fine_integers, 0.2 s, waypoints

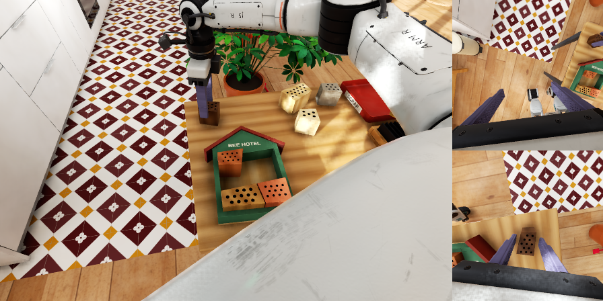R 598 -285 820, 0 0 -100, 75 -67 0, 61. L 461 158 1112, 0 0 -100, 0 -100 0, 128. Base. Head -34 52. Camera 132 -42 1268, 51 -35 -79, -56 -83 0
59807,-28454,81951,-28665,-12823,7,6079,46127,15836,111185,31414,0,-2,12800,0,0,0,-5944,9071

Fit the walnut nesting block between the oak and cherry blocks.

59785,-28451,81945,-28687,-12830,87,3212,46118,15823,111191,31415,0,-1,12800,-36,-3,-1,-5857,8985
